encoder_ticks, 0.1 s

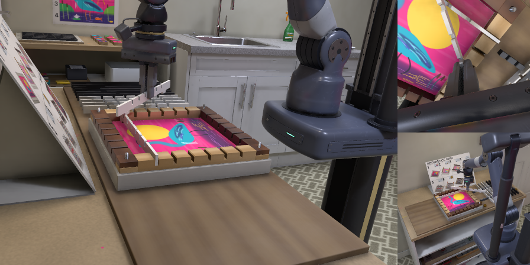R joints -3 39 81 0 60 -50, 540 28 112, 0 -1 -100, 81 -59 0, 4. Torso joints 534. Base. Camera 740 858 329, -35 -87 -34, -94 34 9
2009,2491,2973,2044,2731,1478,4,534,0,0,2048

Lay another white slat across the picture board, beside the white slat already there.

1959,2506,2948,2043,2741,1369,0,534,0,0,2048
